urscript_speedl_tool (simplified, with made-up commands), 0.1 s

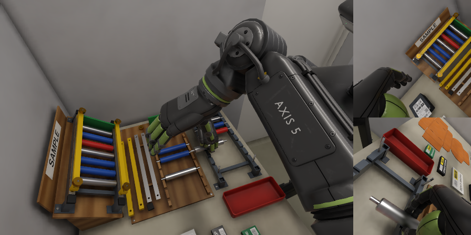R 99 705 539, -4 99 12, 29 12 -95, 19, tips 15 29 124, 24 63 126, 6 63 125, -10 42 56, -22 41 51. L -8 323 266, 0 100 0, 100 0 3, 96, tips 15 12 123, 21 -106 124, 4 -106 125, -13 -107 122, -28 -104 102. Base. Camera 782, -5 70 72, 100 6 0

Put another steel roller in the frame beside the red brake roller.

right: speedl(in_tool([0.183, -0.123, 0.031, 0.03, -0.01, 0.01]), a=5)
right: rq_move(244)
right: set_thumb([0.000, 0.000, 0.000])
right: set_index([0.000, 0.000, 0.000])
right: set_middle([0.000, 0.000, 0.000])
right: set_ring([0.000, 0.000, 0.000])
right: set_little([0.000, 0.000, 0.000])
left: speedl(in_tool([0.004, -0.001, 0.000, 0.00, 0.00, 0.00]), a=5)
left: rq_move(0)
left: set_thumb([0.000, 0.000, 0.000])
left: set_index([0.000, 0.000, 0.000])
left: set_middle([0.000, 0.000, 0.000])
left: set_ring([0.000, 0.000, 0.000])
left: set_little([0.000, 0.000, 0.000])
set_base([0.000, 0.000, 0.00])
